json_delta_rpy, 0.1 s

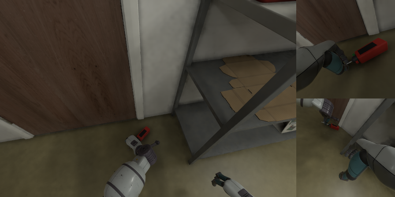R 328 -354 202, 0 0 -100, 96 27 0, 71, tips 21 13 153, 30 103 154, 6 104 155. L 655 67 27, 13 13 -98, -72 -67 -19, 1, tips 22 -49 152, 30 -70 154, 6 -70 154. Base. Head -6 52. Camera 340 -8 941, 62 -6 -78, -10 -99 0

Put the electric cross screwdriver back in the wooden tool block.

{"left": {"position": {"x": -4.7, "y": 13.5, "z": -0.2}, "rotation": {"roll": 0.1, "pitch": 0.2, "yaw": -2.3}, "grip": 0.00}}
